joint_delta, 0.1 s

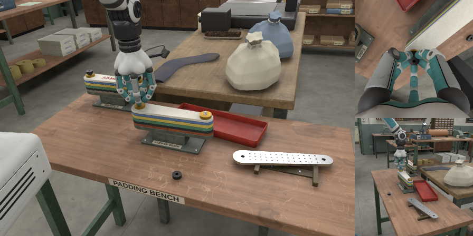R joints 12 38 101 0 41 -171, 593 -110 939, 0 -1 -100, -94 35 0, 18, tips 0 -17 146, 17 -5 146, 11 14 146, -9 13 146, -16 -5 145. Torso joints 753. Base. Camera -136 -369 1333, 83 17 -53, 16 -99 -6

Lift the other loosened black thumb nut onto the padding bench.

R500492500500508510485t500514492i481505488m490482488r510483489l515508491 B500500500
